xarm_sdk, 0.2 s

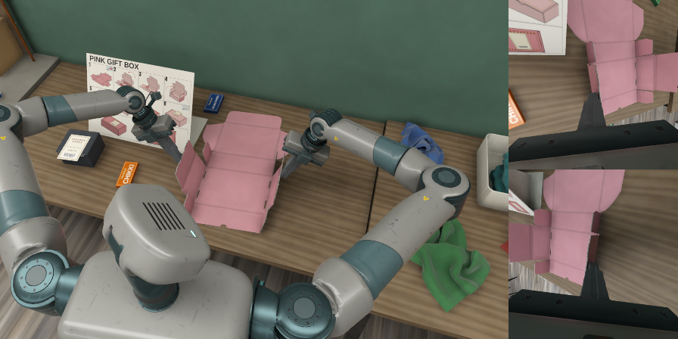R 627 -153 916, 2 40 -91, -4 -91 -40, 0. L 641 197 916, -2 -40 -91, -4 -91 40, 0. Base. Camera -183 -219 1972, 60 12 -79, 16 -99 -3
right.set_servo_cartesian([627.3, -152.9, 915.9, -156.2, -0.3, -2.4])
right.set_gripper_position(0)
left.set_servo_cartesian([641.0, 196.6, 916.0, 156.1, 0.1, -2.5])
left.set_gripper_position(0)
base.move(0.0, 0.0, 0.0)

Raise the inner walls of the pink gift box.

right.set_servo_cartesian([625.8, -210.5, 888.4, -166.2, -0.1, -2.4])
right.set_gripper_position(1)
left.set_servo_cartesian([642.2, 254.1, 888.4, 166.3, 0.3, -2.5])
left.set_gripper_position(1)
base.move(0.1, 0.2, 0.0)
